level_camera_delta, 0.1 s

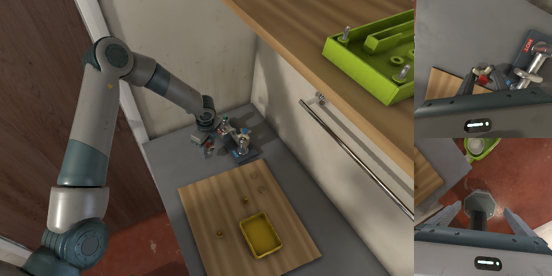R -135 629 -160, 0 100 0, -36 0 -93, 128. L -40 892 611, 0 100 0, 58 0 81, 43. Camera 956, -4 79 61, 100 5 0

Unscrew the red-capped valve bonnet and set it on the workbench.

R500500499500500500500 L499532497500511500490
